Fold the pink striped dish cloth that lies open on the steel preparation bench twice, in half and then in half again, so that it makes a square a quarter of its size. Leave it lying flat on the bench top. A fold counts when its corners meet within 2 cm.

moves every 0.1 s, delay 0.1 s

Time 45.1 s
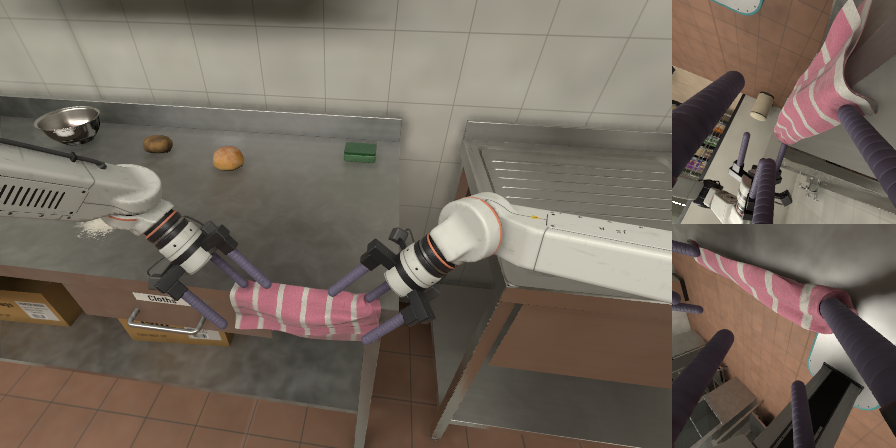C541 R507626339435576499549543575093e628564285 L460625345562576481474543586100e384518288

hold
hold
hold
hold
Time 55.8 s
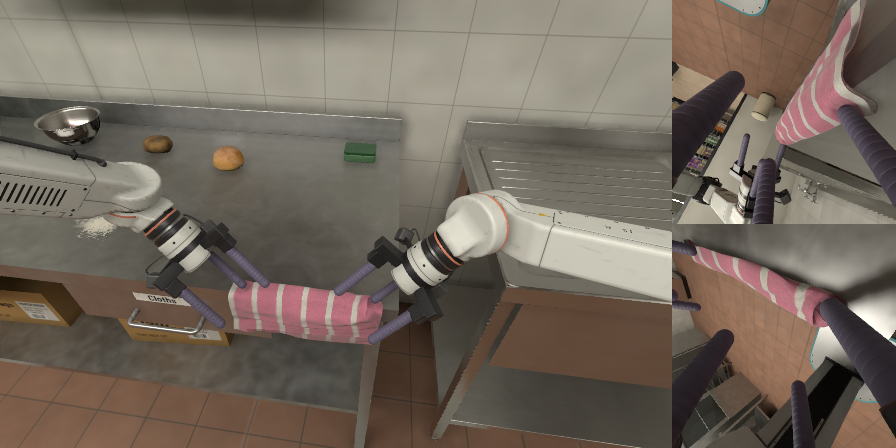C541 R509625339434575495549547573093e629565284 L459625346562576478474546585099e384518288

R501504508 L502502508
R502504513 L503502512
R502504515 L503502515498500501500
R502504518 L503503517
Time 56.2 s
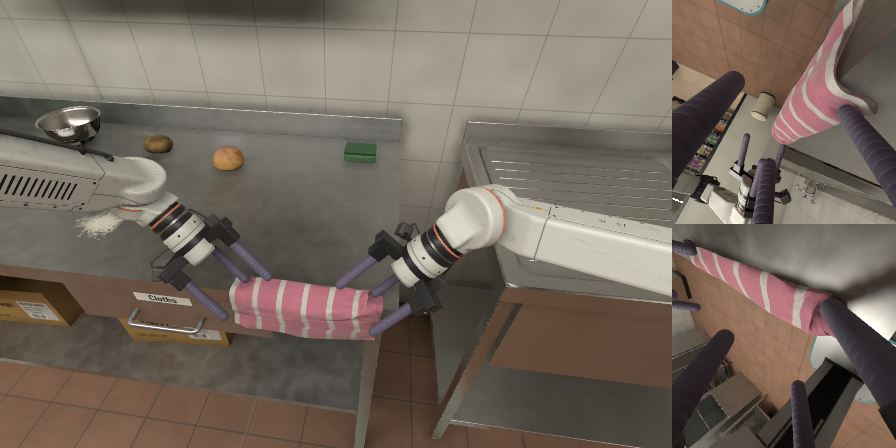C541 R510625344434575495549548573092e627565286 L460625351561576477473547584099e386519293

R503504520 L503503519
R503503521 L503502520
R503503521498500500500 L503502519498500500500
R503503519 L503502518
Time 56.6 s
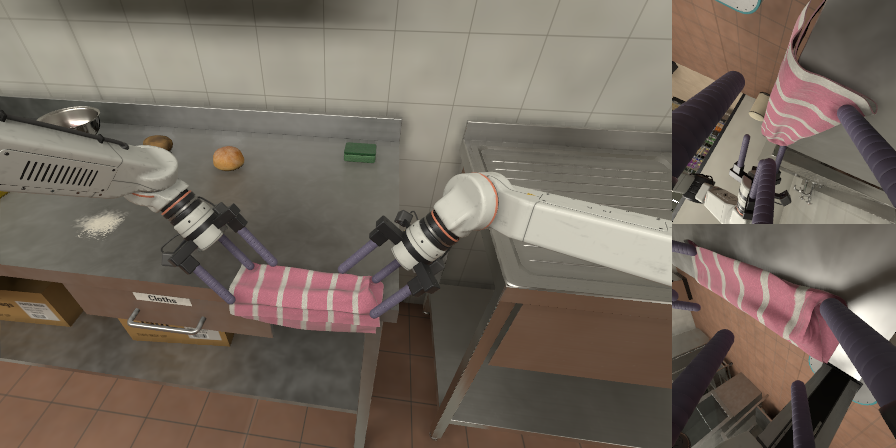C541 R511625353434575494549548573093e624566290 L461625360561576477473547584099e390522299

R502503516 L503502515
R502504509 L502503508
L501503502
R500503500
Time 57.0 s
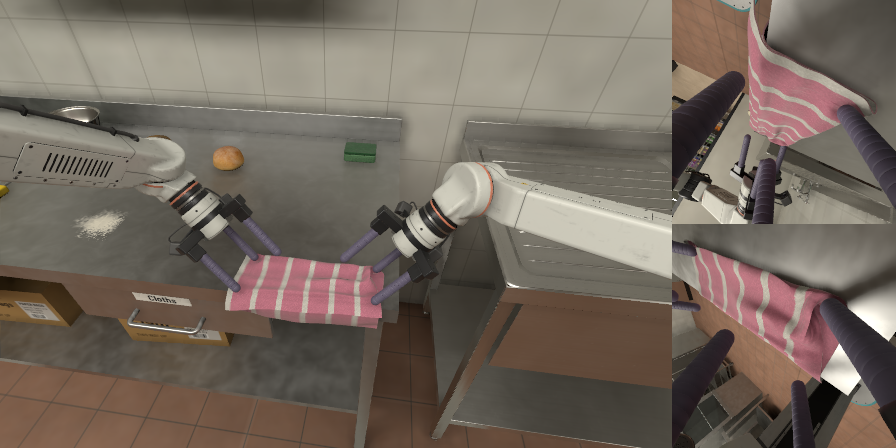C541 R512625358434575494549548573093e622566292 L462625364561576477473547584099e392523302

hold
hold
hold
hold
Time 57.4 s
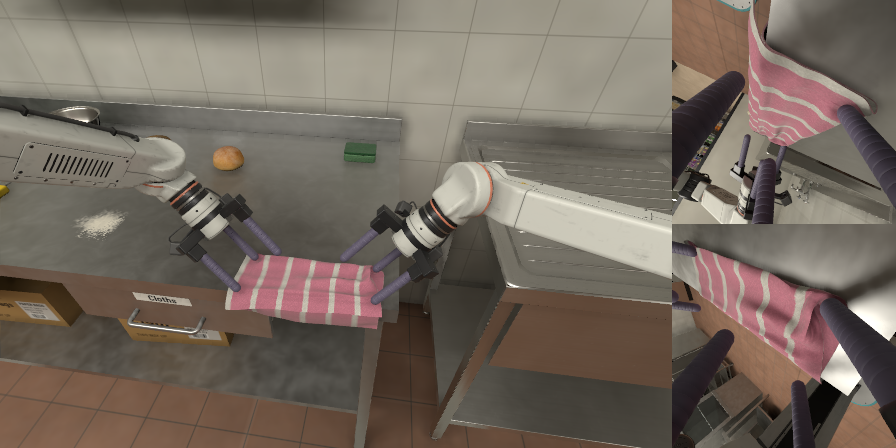C541 R512625358434575494549548573093e622566292 L462625364561576477473547584099e392523302

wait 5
R500504502 L501502501
R501503505 L501502504
R501503506 L501503506
R502503505 L501503506
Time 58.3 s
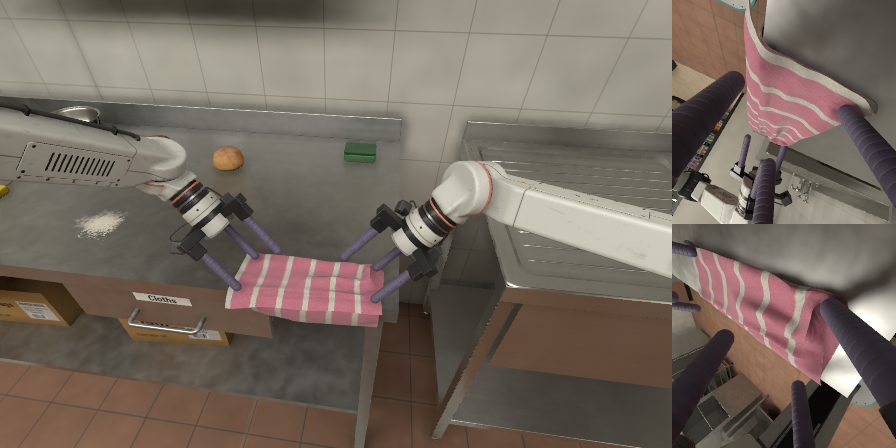C541 R512625360434575494549548573093e621566293 L462625366561576477473547584099e393524303

R503498501502500500500 L501502503
R505493497506501500500
R508489493510501499500
R509488489513500498500
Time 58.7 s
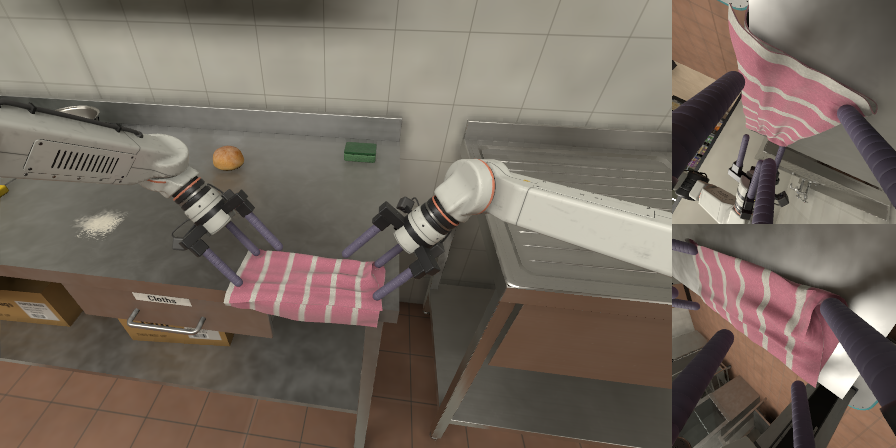C541 R514623359435576499550543575093e625565288 L462624367561576477473547584099e393524303

R507493486513500498500
R504499483511500498500
R501502483509499499500
R500503485507499499500
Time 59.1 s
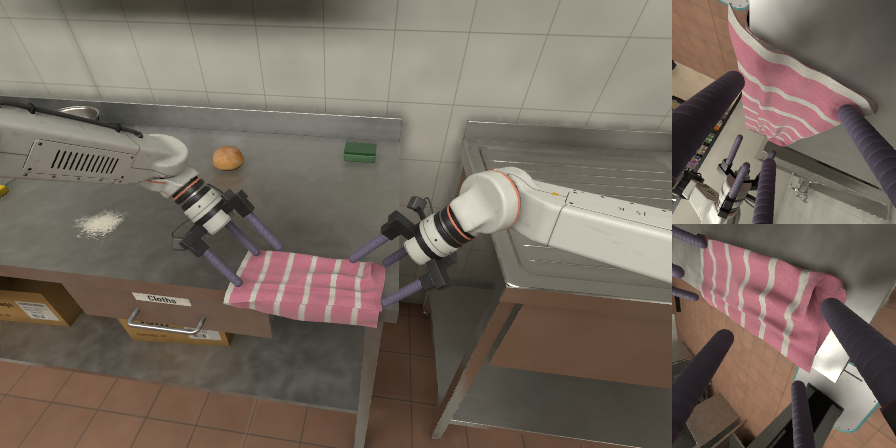C541 R516621353437577513551527582093e631563280 L462625367561576477473547584100e393524303

R500502491504500500500
hold
R500500499500500500500
hold
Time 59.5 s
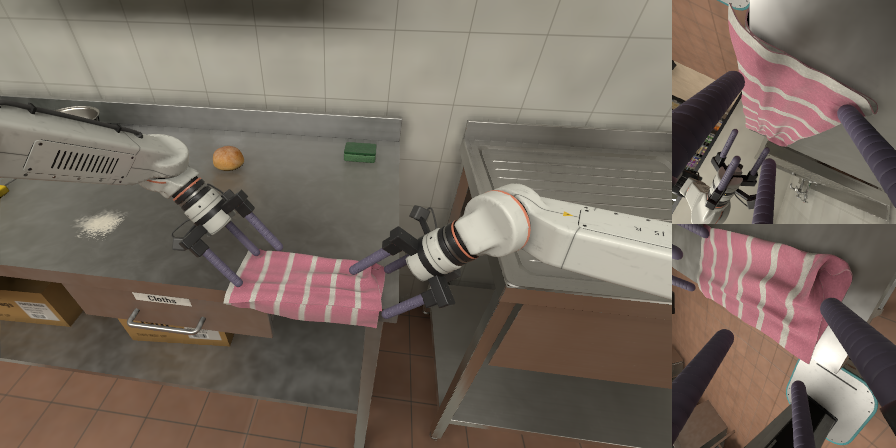C541 R516622351437576517550523583093e633563279 L462625367561576477473547584099e393524303

R500500499501500499488
R496503498505501499500
R491506496509503499478
R489508496512504498500
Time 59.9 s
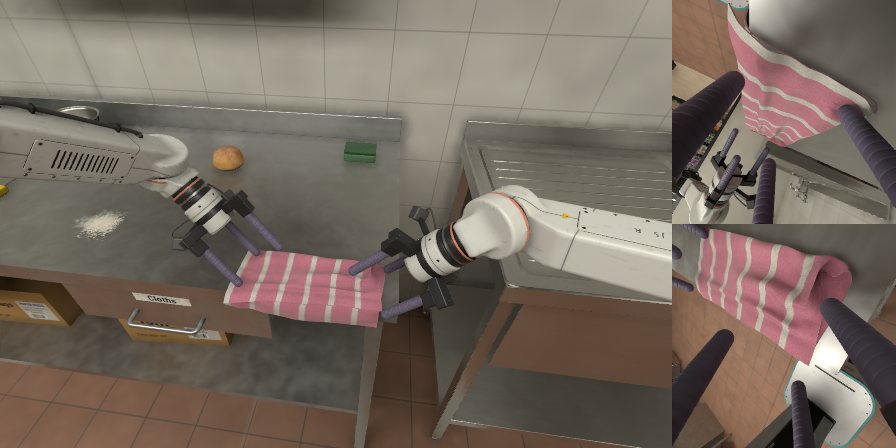C541 R515623350438576522552518584077e633562278 L462625367561576477473547584099e393524303

R490509496513503498494
R492509497511502498500
R494509498508502498500
R497505501504501499500
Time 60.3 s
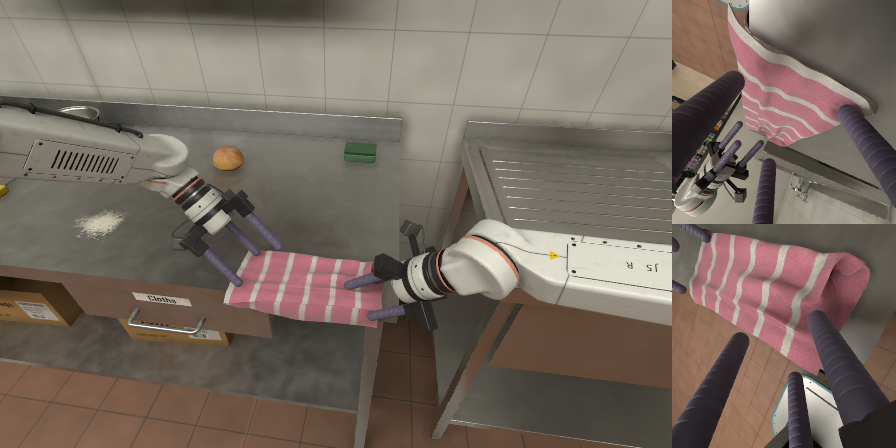C541 R511627349442572537556502583065e632561279 L462625367561576477473547584100e393524303

R500501504500500500500
R501499506496500501500
R501498506493500502500
R501497505491500502500
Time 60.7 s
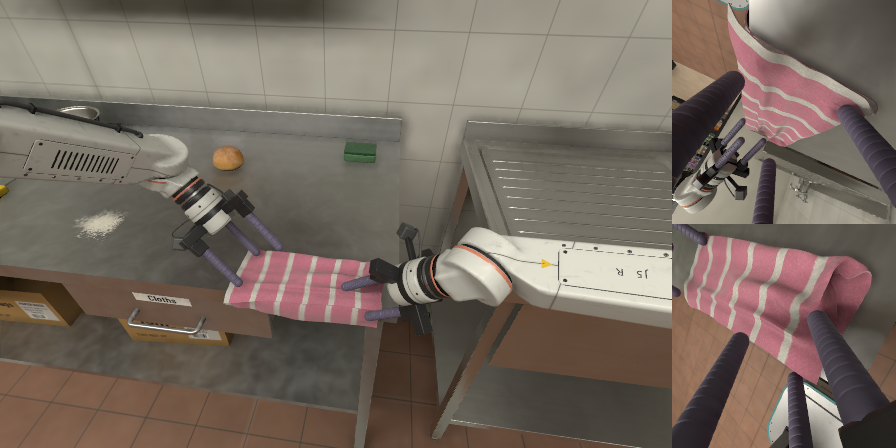C541 R511628351442573536556504583065e631561281 L462625367561576477473547584099e393524303

R501497505489500502500
R501497506489500502500
R501497507489500502500
R501498506489499502500
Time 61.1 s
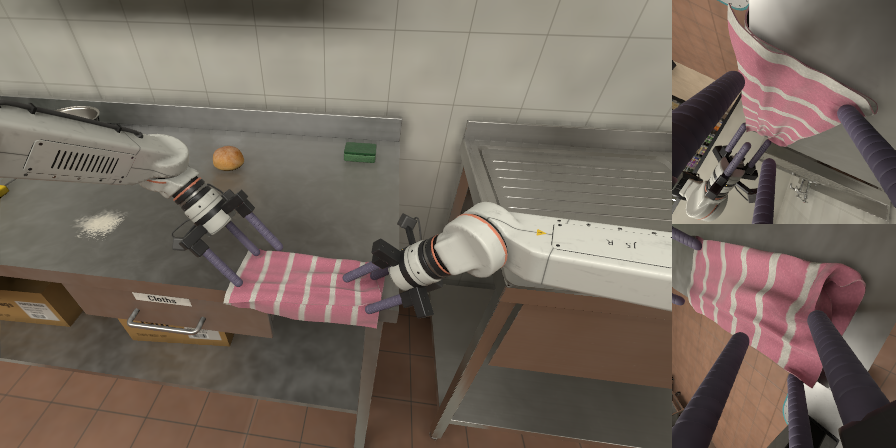C541 R511627354439576524556519581065e629562284 L462625367561576477473547584099e393524303

R501500505491499502500
R500500503495500502500
hold
hold
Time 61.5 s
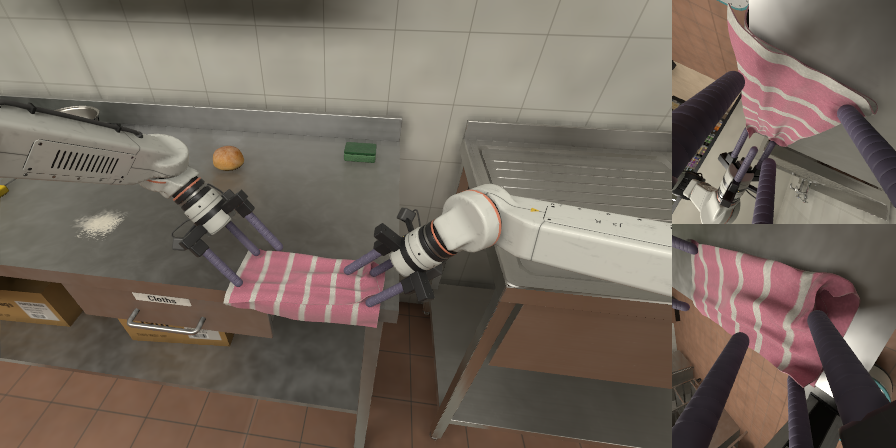C541 R511627356437576515554530579065e627564285 L462625367561576477473547584099e393524303

hold
hold
R501500501499500500490
R502501501499500500490
R501501501499500500490
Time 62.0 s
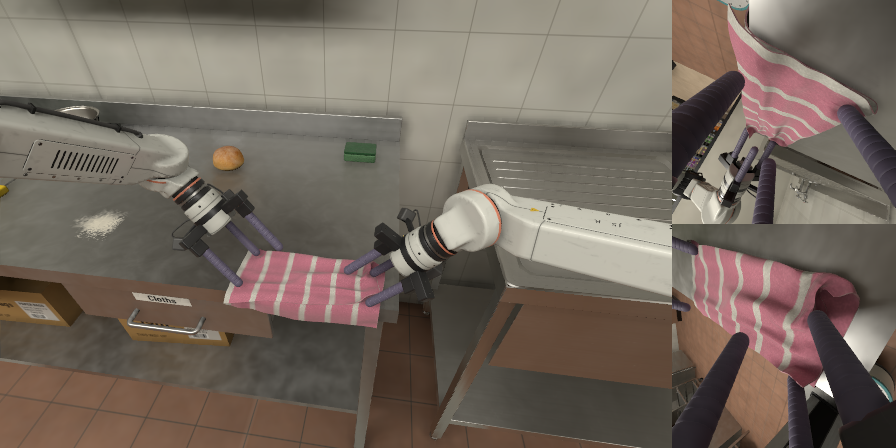C541 R511627357437576514554530578065e627564286 L462625367561576477473547584099e393524303

R501501501499500500490
R501501501499500500490
R501501501499500500490
R501501500499500500490
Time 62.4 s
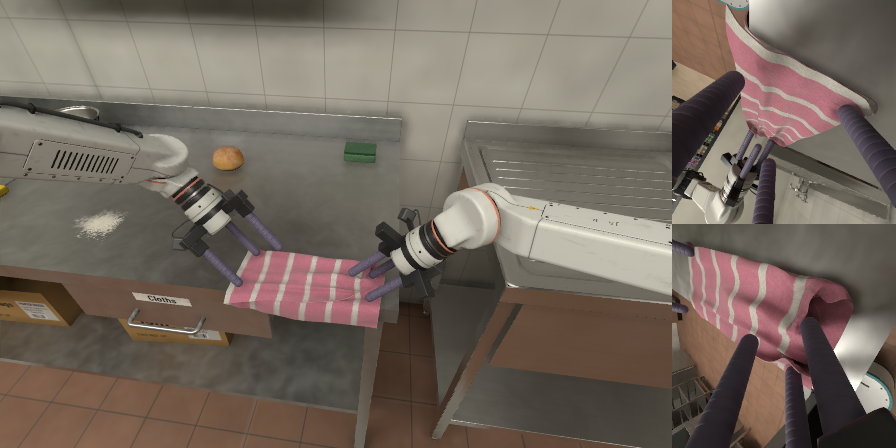C541 R512628357437577513554531578043e626565286 L462625367561576477473547584099e393524303

R501501500499500500490
R501501500500500500490
R501501500500500500490
R501501500500501500490
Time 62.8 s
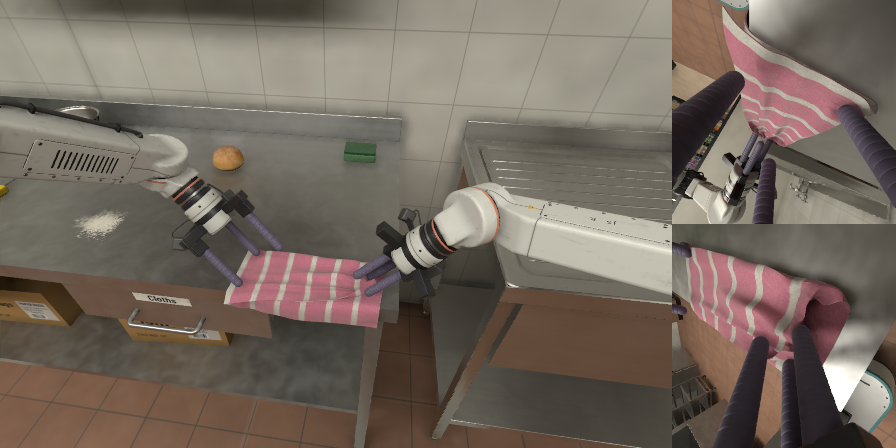C541 R512629358437577512554532578023e626565286 L462625367561576477473547584099e393524303

R501501500500501500490
R501501500501501500493
R502501500501501500493
hold
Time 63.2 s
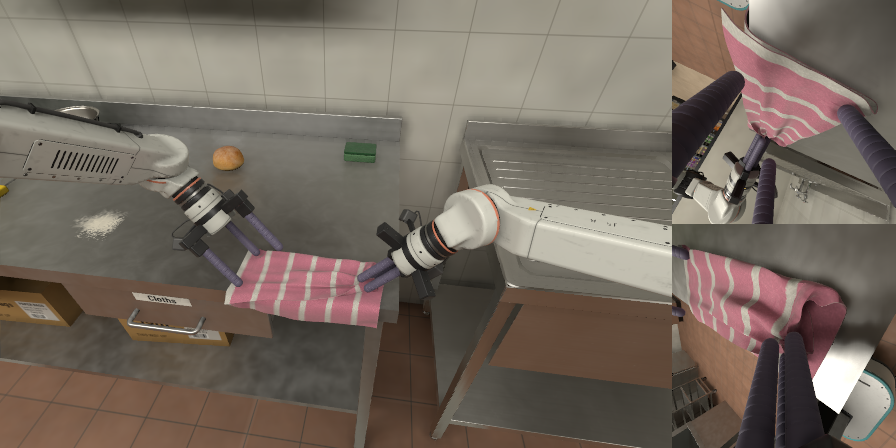C541 R513630358437577514555532577009e627565286 L462625367561576477473547584099e393524303

R500500499
hold
hold
hold
R500495500
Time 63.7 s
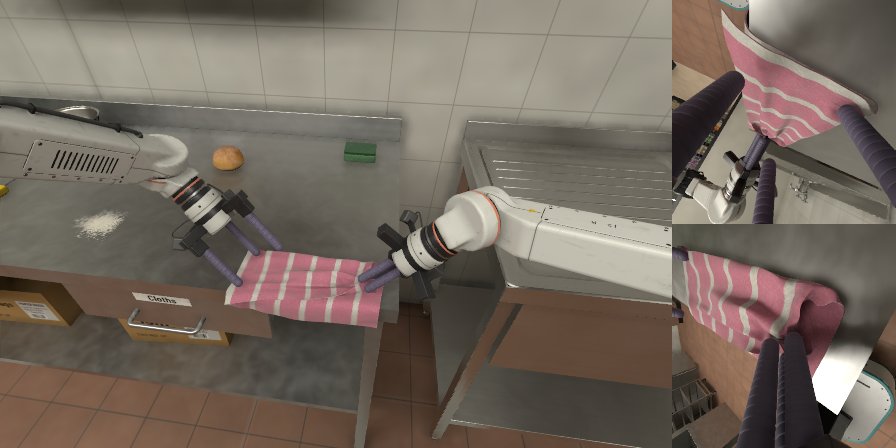C541 R513630358437577514556532577009e627565286 L462625367561576477473547584099e393524303

R500491500
R500489500
R500490500
R500494500
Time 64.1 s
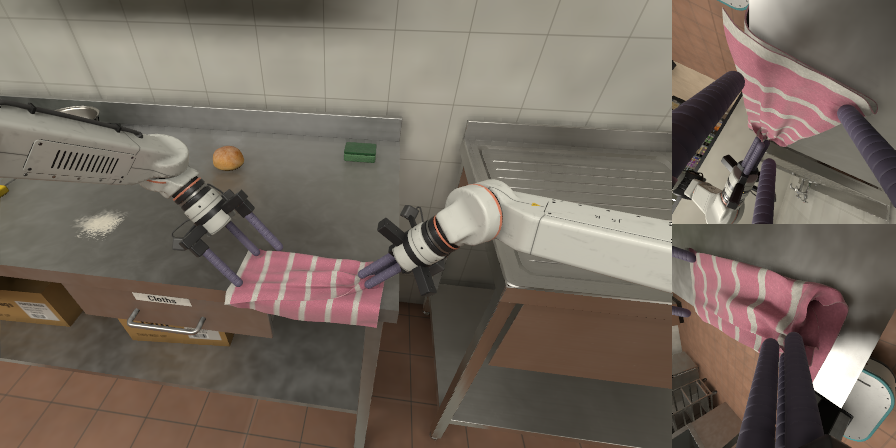C541 R513626358437577514556532577009e627564286 L462625367561576477473547584099e393524303

hold
hold
R500499499500500500491
hold
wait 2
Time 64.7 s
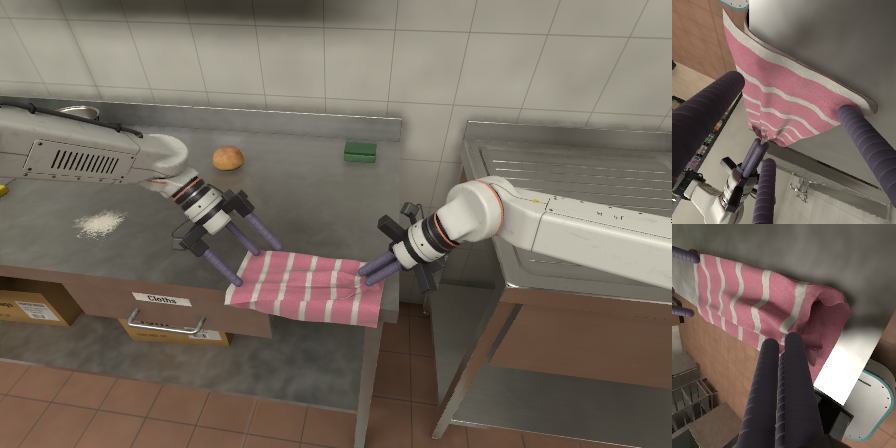C541 R513626358437577514556532577009e627563286 L462625367561576477473547584099e393524303

hold
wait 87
R501493497498500494510
R502488493495501487511
R500487489494503482500
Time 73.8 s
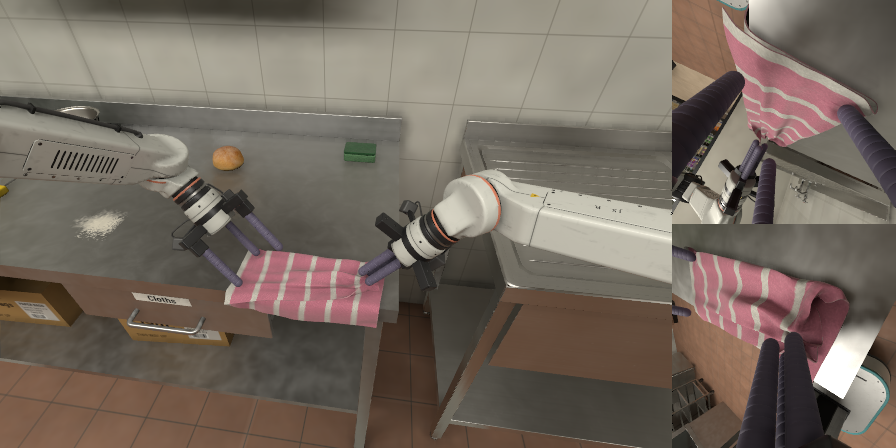C541 R513623357445582511559529575020e623558288 L462625367561576477473547584099e393524303

R499491486493503479500e469458514
R498494484492503478500e462459516
R497497482492504478505e457463516
R496499481492503478500
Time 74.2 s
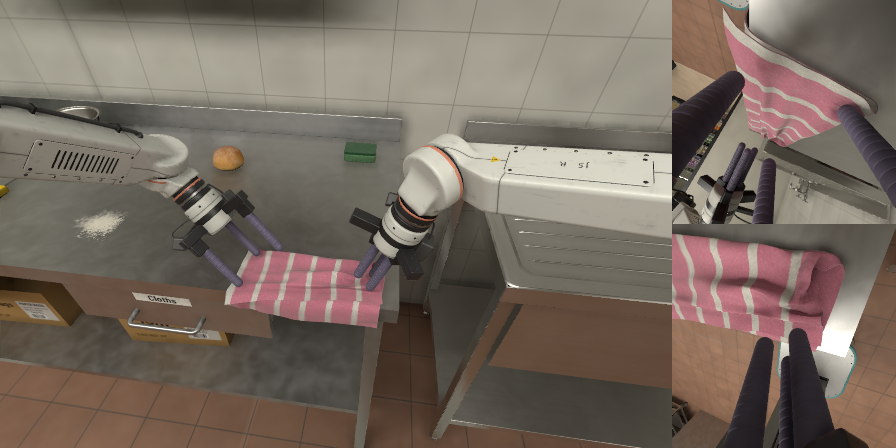C541 R512621350474596503570517569024e609540294 L462625367561576477473547584099e393524303

R496500482493503479500
R497506485494502483500
R498513489495502488500
R500517493497501494500
